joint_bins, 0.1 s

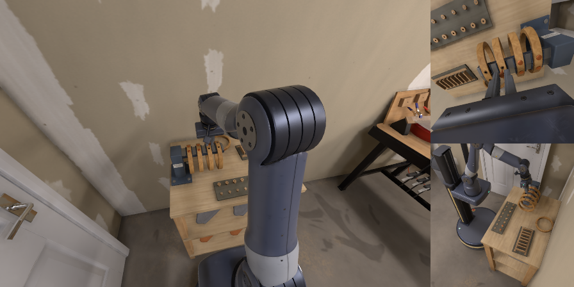R joints -10 26 82 -2 59 8, 549 76 224, 23 1 -97, -4 100 0, 12. Torso joints 539. Base. Head -10 43. Camera 23 140 711, 72 -12 -68, -17 -99 0

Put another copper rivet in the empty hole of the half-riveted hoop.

128 130 129 128 125 128 0 128 128 128 128 128 128
